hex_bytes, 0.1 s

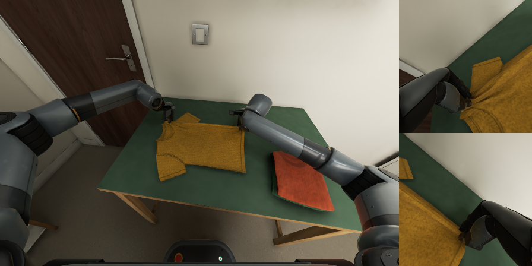R 212 468 505, 0 100 0, 16 0 99, 0, tips 16 34 123, 24 48 124, 6 48 124, -13 47 121. L -160 469 559, -1 100 -1, -16 -1 -99, 0, tips 16 -38 124, 24 -53 125, 6 -52 125, -13 -47 121. Base. Head 0 46. Camera 523, 0 72 70, 100 0 0

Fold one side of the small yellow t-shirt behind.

8057F6799800800800FFF8008008008008008008008008008008008007FF815799800800800FFF800800800800800800800800800800800800800800800800800
